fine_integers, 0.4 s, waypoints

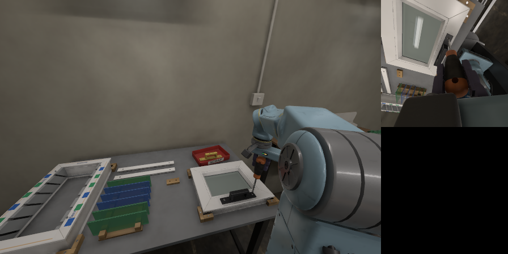R 381 -187 214, 0 0 -100, -81 -58 0, 31. Camera 30 165 558, 90 -20 -40, -22 -98 0
38127,-18710,21410,27909,-14362,30,3090

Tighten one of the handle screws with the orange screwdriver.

38290,-19075,21111,26360,-17119,141,0
